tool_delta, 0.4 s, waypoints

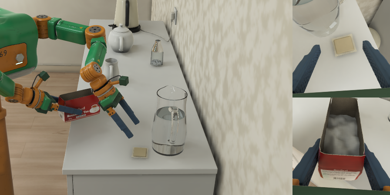R -226 697 1302, 74 46 50, 56 1 -83, 65. L -15 701 1187, 60 79 -12, -21 1 -98, 79. Camera 797, 2 44 90, 100 -4 0

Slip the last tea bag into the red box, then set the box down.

R500500500500500500498 L509506537514519485500
